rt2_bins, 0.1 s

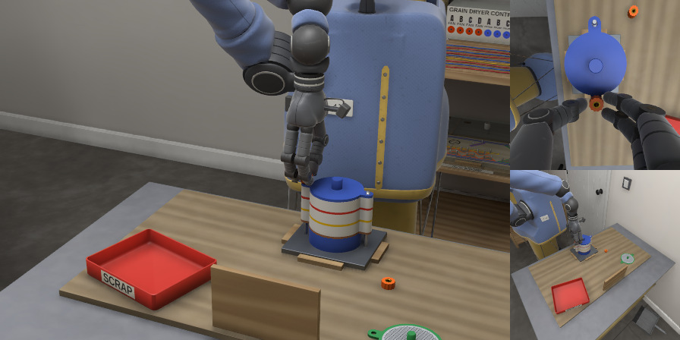R 542 -84 173, 1 0 -100, 95 -32 1, 25, tips 0 -24 177, 15 23 178, -15 23 178. Base. Camera 2094 103 874, -90 -17 -41, -18 98 -1

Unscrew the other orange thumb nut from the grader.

0 128 128 128 128 129 91 202 128 129 129 128 127 128 128 128 128 128 128 128
